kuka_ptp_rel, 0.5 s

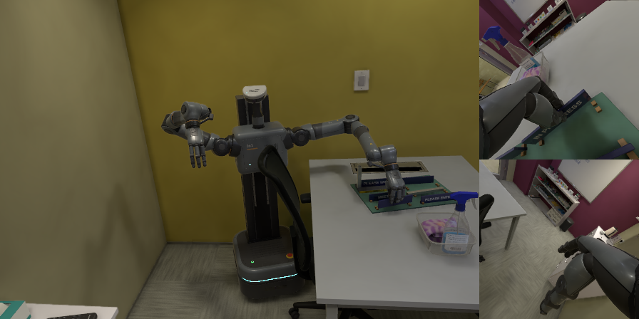R joints 22 122 14 113 115 -76 34, 481 -330 1111, 0 0 -100, 100 0 0, 96, tips 17 -13 122, 29 106 123, 6 107 125, -18 107 121. L joints 8 99 -15 100 91 -45 12, 560 522 806, 0 0 -100, -100 2 0, 0, tips 16 -37 124, 24 -54 126, 6 -53 124, -13 -51 122. Torso joints 456. Base. Camera 1985 -306 1722, -92 9 -39, 13 99 -9

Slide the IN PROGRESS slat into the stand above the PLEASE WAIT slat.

R: PTP_REL {A1 -0.35, A2 0.30, A3 0.22, A4 -0.08, A5 0.19, A6 0.20, A7 -0.03}
L: PTP_REL {A1 0.97, A2 3.44, A3 3.50, A4 -0.81, A5 5.24, A6 -3.96, A7 -1.67}
L: SET_index({index_x 0.0, index_y 1.0, index_z -0.2})
L: SET_ring({ring_x -0.1, ring_y -1.0, ring_z -0.4})
